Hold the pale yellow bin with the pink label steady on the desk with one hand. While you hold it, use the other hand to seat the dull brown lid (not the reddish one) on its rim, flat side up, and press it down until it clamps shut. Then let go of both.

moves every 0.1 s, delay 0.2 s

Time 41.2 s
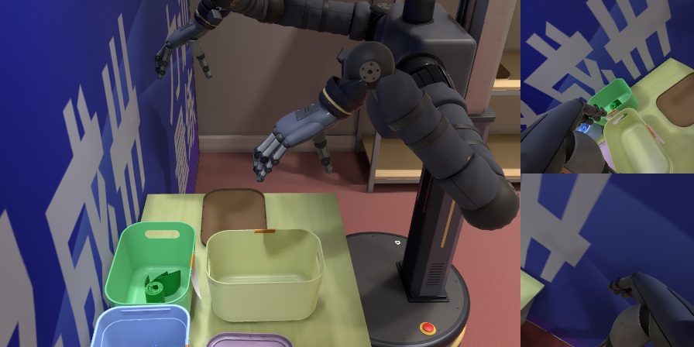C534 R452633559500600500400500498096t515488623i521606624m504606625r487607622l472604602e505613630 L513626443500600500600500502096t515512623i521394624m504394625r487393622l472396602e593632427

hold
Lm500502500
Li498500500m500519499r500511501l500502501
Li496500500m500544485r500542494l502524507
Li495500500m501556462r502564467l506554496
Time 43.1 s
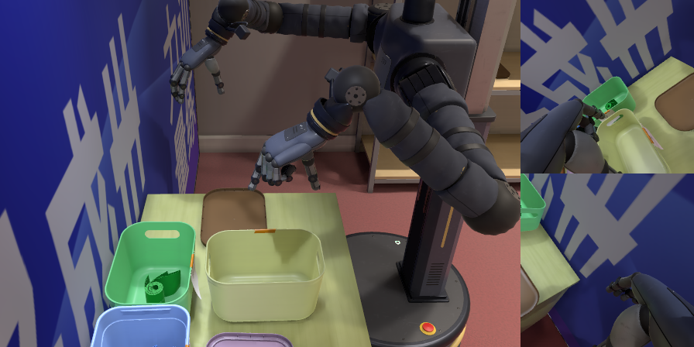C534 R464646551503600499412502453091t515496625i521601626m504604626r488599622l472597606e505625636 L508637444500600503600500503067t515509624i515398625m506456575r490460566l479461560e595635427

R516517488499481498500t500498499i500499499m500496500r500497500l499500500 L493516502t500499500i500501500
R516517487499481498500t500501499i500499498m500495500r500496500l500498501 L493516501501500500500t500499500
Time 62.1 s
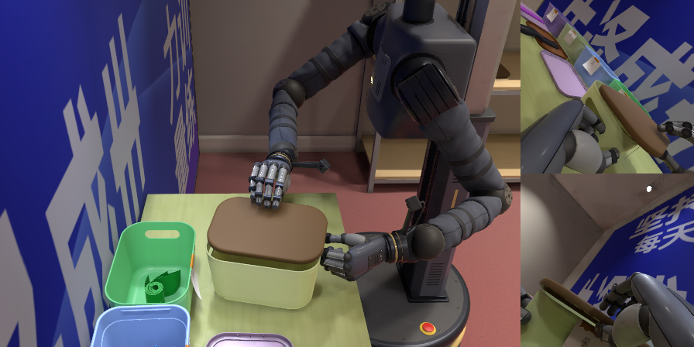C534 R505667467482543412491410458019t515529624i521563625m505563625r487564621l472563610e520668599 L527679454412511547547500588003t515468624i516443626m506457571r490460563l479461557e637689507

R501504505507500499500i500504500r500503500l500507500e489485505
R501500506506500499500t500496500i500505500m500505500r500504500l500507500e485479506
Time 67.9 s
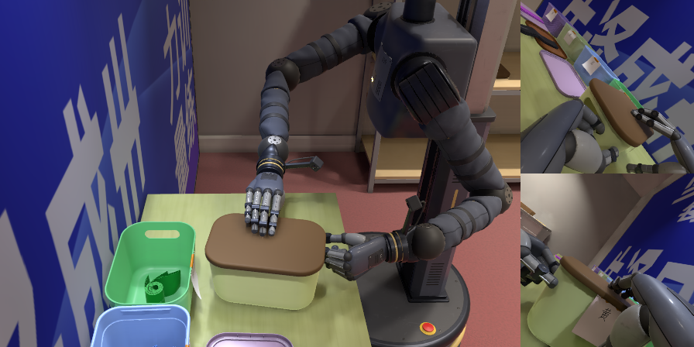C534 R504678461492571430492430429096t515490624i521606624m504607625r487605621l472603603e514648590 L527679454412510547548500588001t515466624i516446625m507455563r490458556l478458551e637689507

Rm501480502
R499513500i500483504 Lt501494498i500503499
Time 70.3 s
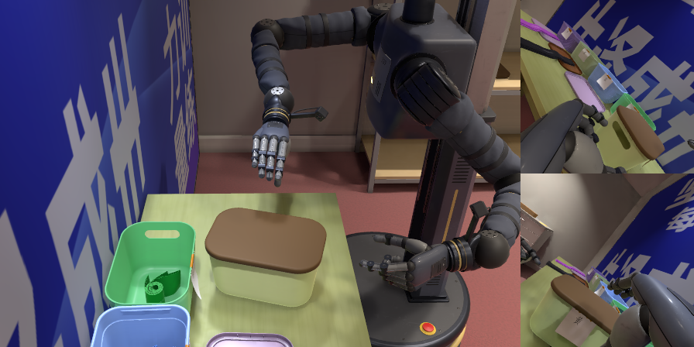C534 R508659486492574433491433426096t515488623i521606624m504606625r488606622l472605602e504628614 L555672441412511547547500588045t515494624i515412626m507457574r490460566l479461560e650678507

hold
hold
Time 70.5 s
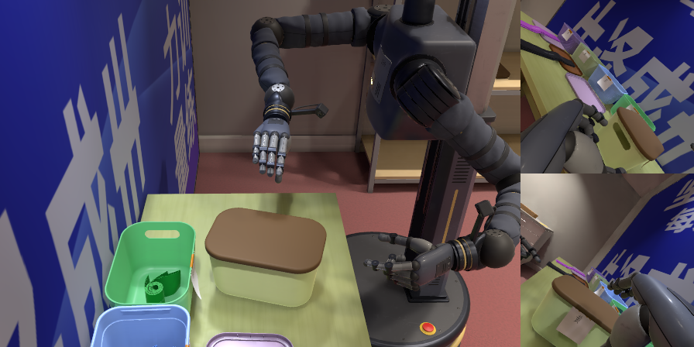C534 R508659486492574434491433426096t515488623i521606624m504606625r488606622l472605602e504628614 L555672440412511547547500588045t515495624i515412626m507457574r490460566l479461560e650679507

hold
hold
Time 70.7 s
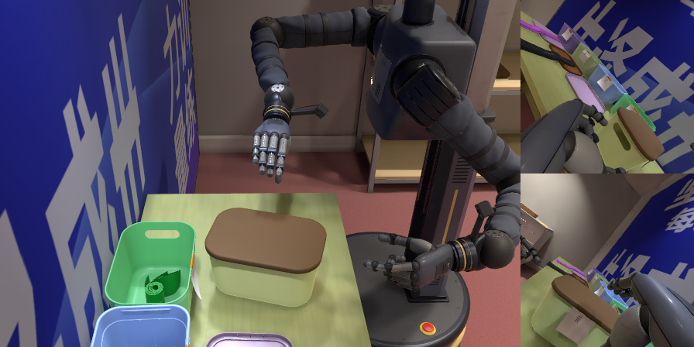C534 R508659486492574434491433426096t515488623i521606624m504606625r488606622l472605602e504628614 L555672440412511547547500588045t515495624i515412626m507457574r490460566l479461560e650679507

L501500501
hold
L500500501
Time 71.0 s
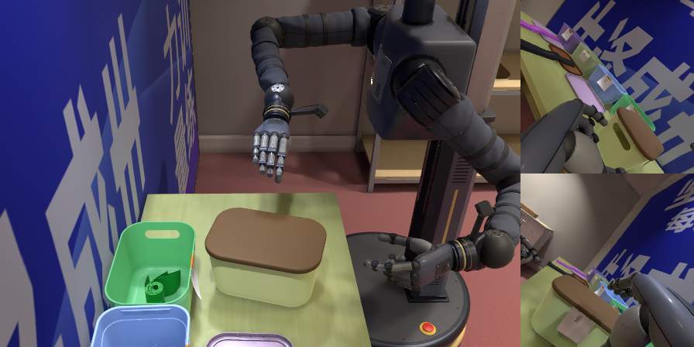C534 R508659486492574434491433426096t515488623i521606624m504606625r488606622l472605602e504628614 L555672441412511547547500588045t515495624i515412626m507457574r490460566l479461560e650679507

hold
hold
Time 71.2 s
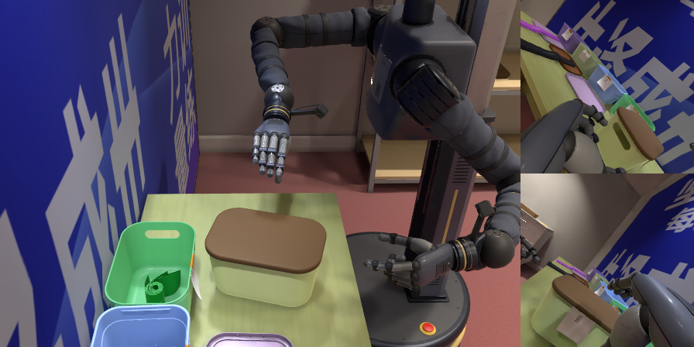C534 R508659486492574434491433426096t515488623i521606624m504606625r488606622l472605602e504628614 L555672441412511547547500588045t515495624i515412626m507457574r490460566l479461560e650679507

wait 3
R495518500
R490534500
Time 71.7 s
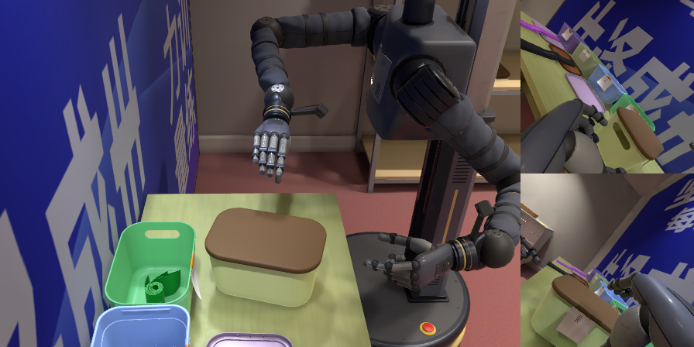C534 R508659486492574434491433426096t515488623i521606624m504606625r488606622l472605602e504628614 L555672441412511547547500588045t515495624i515412626m507457574r490460566l479461560e650679507

R489537501
R491532501
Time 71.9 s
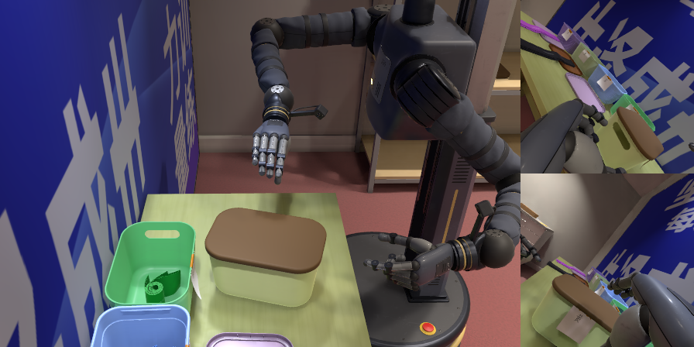C534 R506666486492574434491433426096t515488623i521606624m504607625r488606622l472605602e505635614 L555672441412511547547500588045t515495624i515412626m507457574r490460566l479461560e650679507

R493525500
R495519499
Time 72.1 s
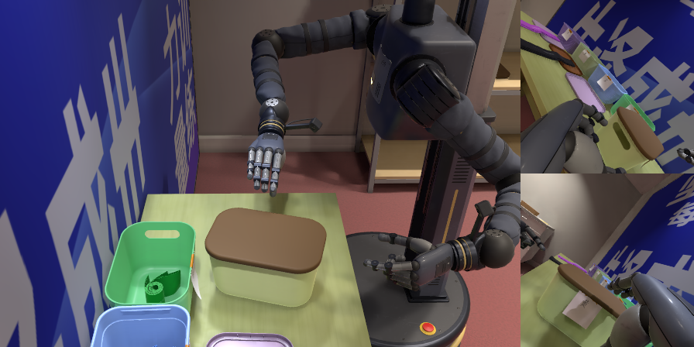C534 R504672486492574434491433426096t515488623i521606624m504607625r488606622l472605602e506642615 L555672441412511547547500588045t515495624i515412626m507457574r490460566l479461560e650679507

R498512497
R500506493
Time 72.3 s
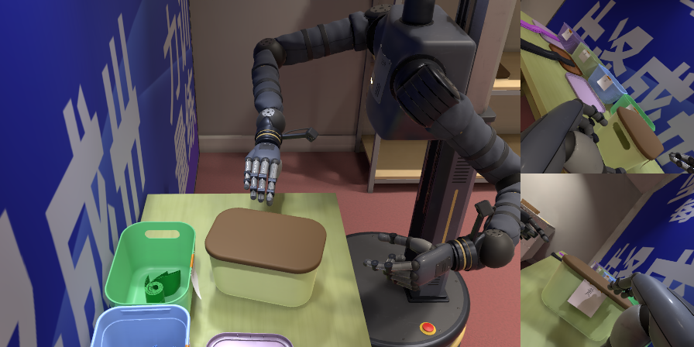C534 R503677486492574434491433426096t515488623i521606624m504607625r488606622l472605602e507646614 L555672441412511547547500588045t515495624i515412626m507457574r490460566l479461560e650679507

R500502489
R500501486
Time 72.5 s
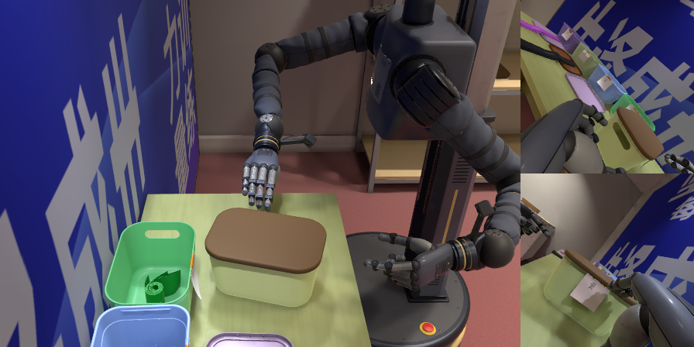C534 R503679485492574434492433426096t515488623i521606624m504607625r488606622l472605602e507647613 L555672441412511547547500588045t515495624i515412626m507457574r490460566l479461560e650679507

R500500486
R500500486
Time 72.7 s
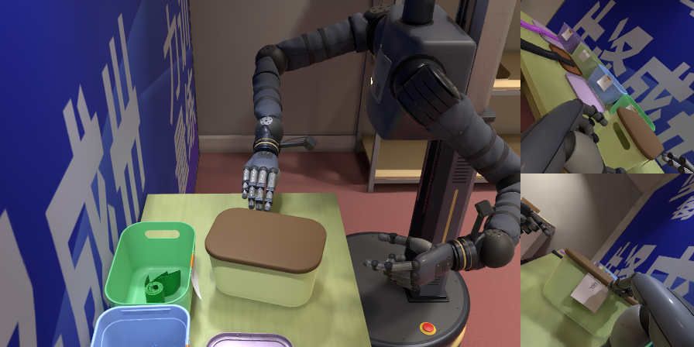C534 R502680482492574434492433426096t515488623i521606624m504607625r488606622l472605602e508647610 L555672441412511547547500588045t515495624i515412626m507457574r490460566l479461560e650679507

R499500488
R500500491
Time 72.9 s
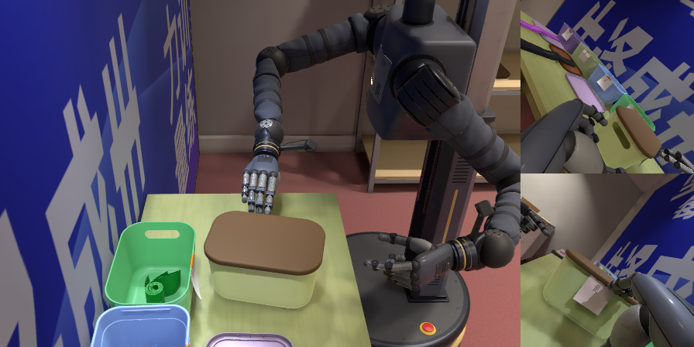C534 R502680479492574434491433426096t515488623i521606624m504606625r488606622l472605602e508647607 L555672441412511547547500588045t515495624i515412626m507457574r490460566l479461560e650679507

R500499498
R500498504
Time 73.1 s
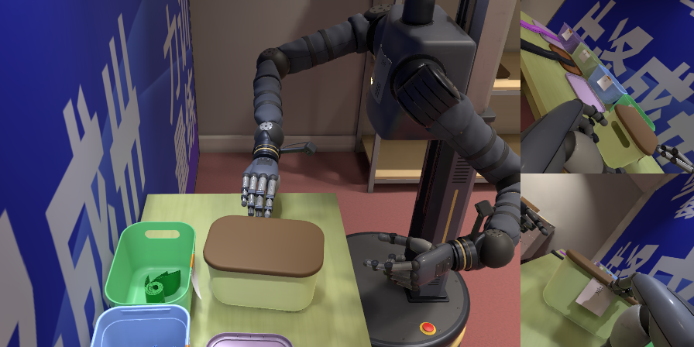C534 R502680476492574434491433426096t515488623i521606624m504606625r488606622l472605602e509647604 L555672441412511547547500588045t515495624i515412626m507457574r490460566l479461560e650679507

R500496512
R501494517
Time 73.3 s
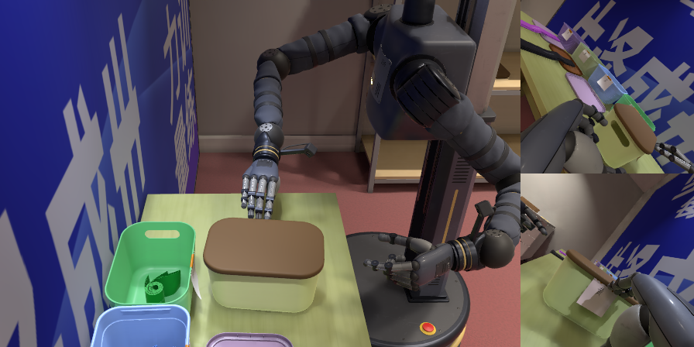C534 R502680476492574434491433426096t515488623i521606624m504606625r488606622l472605602e508647605 L555672441412511547547500588045t515495624i515412626m507457574r490460566l479461560e650679507

R501491520
R502487520
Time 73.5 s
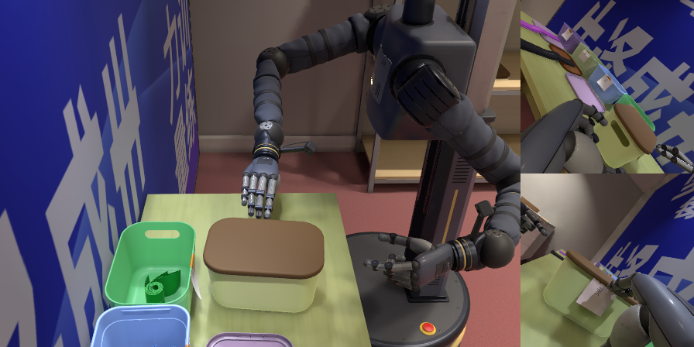C534 R502679479492574434491433426096t515488623i521606624m504606625r488606622l472605602e508646609 L555672441412511547547500588045t515495624i515412626m507457574r490460566l479461560e650679507

R504483520
R505480521
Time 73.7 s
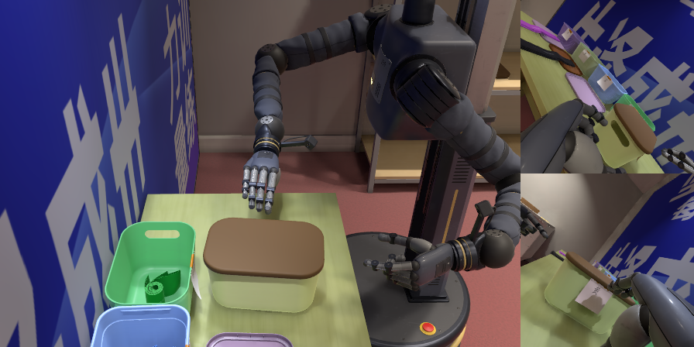C534 R503676484492574434491433426096t515488623i521606624m504606625r488606622l472605602e506644614 L555672441412511547547500588045t515495624i515412626m507457574r490460566l479461560e650679507

R506476522
R506475521
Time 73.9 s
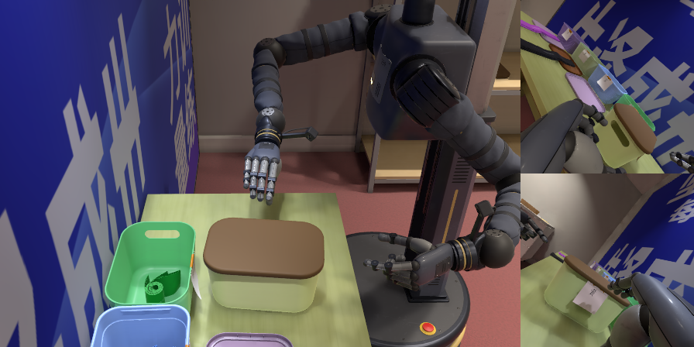C534 R504672488492574434491433426096t515488623i521606624m504606625r488606622l472605602e505640618 L555672441412511547547500588045t515495624i515412626m507457574r490460566l479461560e650679507

R504484513
hold
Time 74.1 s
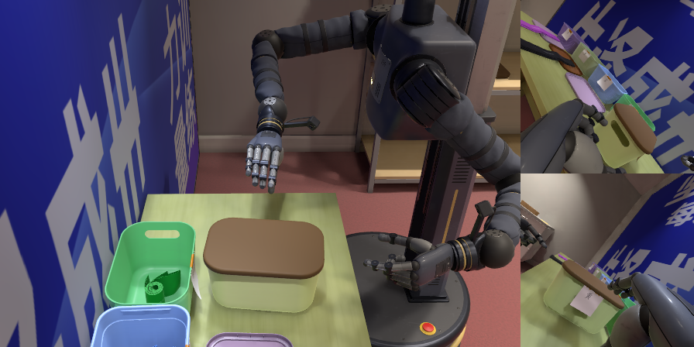C534 R505667493492574434491433426096t515488623i521606624m504606625r488606622l472605602e504635623 L555672441412511547547500588045t515495624i515412626m507457574r490460566l479461560e650679507

hold
hold
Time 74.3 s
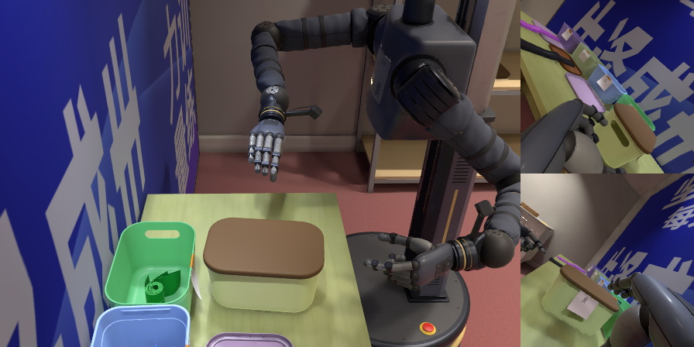C534 R506664495492574434491433426096t515488623i521606624m504606625r488606622l472605602e504634624 L555672441412511547547500588045t515495624i515412626m507457574r490460566l479461560e650679507

hold
hold
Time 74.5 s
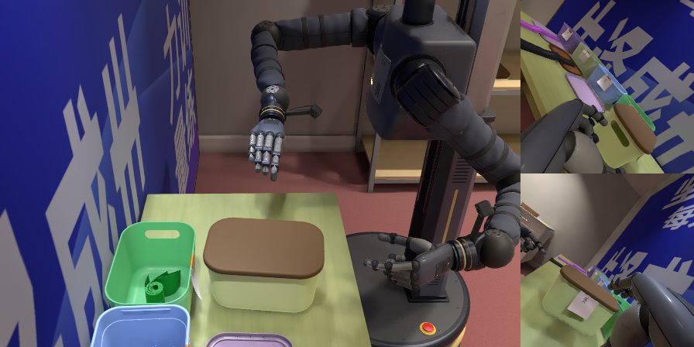C534 R506664495492574434491433426096t515488623i521606624m504606625r488606622l472605602e504634624 L555672441412511547547500588045t515495624i515412626m507457574r490460566l479461560e650679507

hold
hold
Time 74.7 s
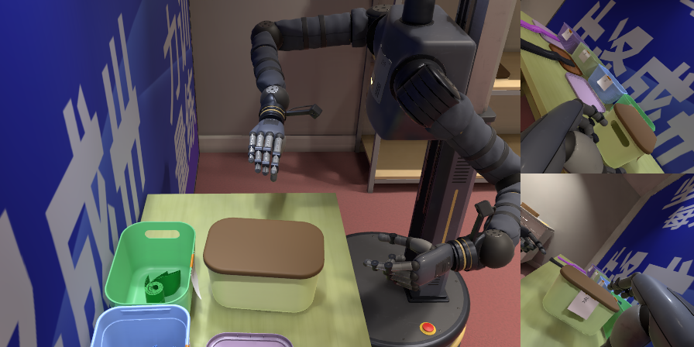C534 R506664495492574434491433426096t515488623i521606624m504606625r488606622l472605602e504634624 L555672441412511547547500588045t515495624i515412626m507457574r490460566l479461560e650679507

hold
hold
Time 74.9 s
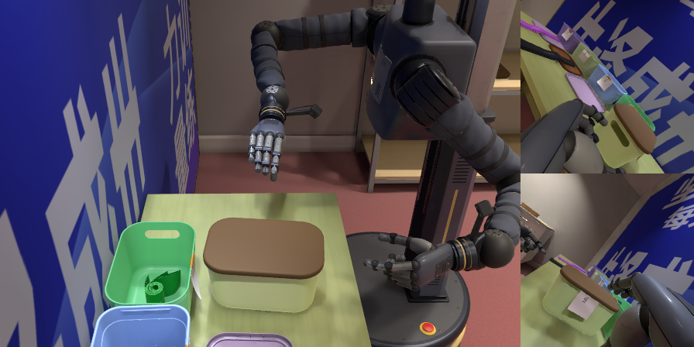C534 R506664495492574434491433426096t515488623i521606624m504606625r488606622l472605602e504634624 L555672441412511547547500588045t515495624i515412626m507457574r490460566l479461560e650679507

hold
hold
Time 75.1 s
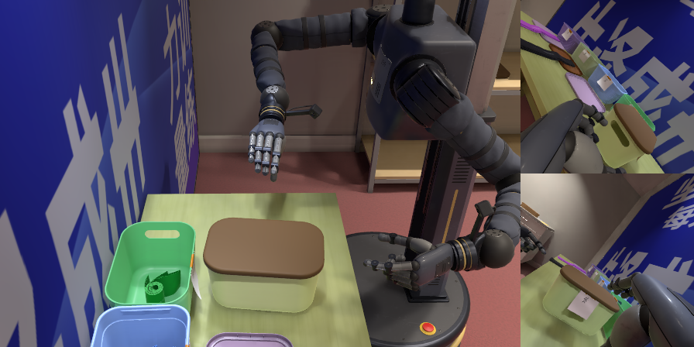C534 R506664495492574434491433426096t515488623i521606624m504606625r488606622l472605602e504634624 L555672441412511547547500588045t515495624i515412626m507457574r490460566l479461560e650679507

hold
hold
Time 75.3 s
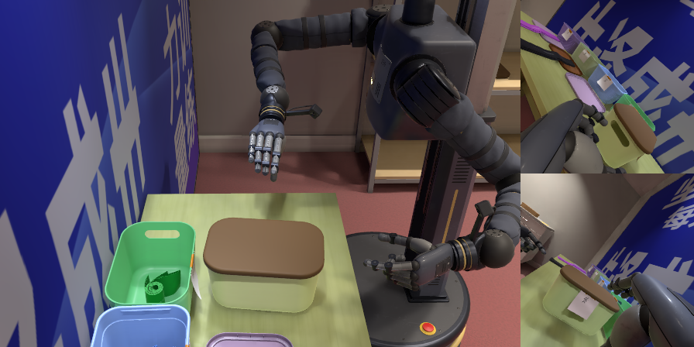C534 R506664495492574434491433426096t515488623i521606624m504606625r488606622l472605602e504634624 L555672441412511547547500588045t515495624i515412626m507457574r490460566l479461560e650679507

done
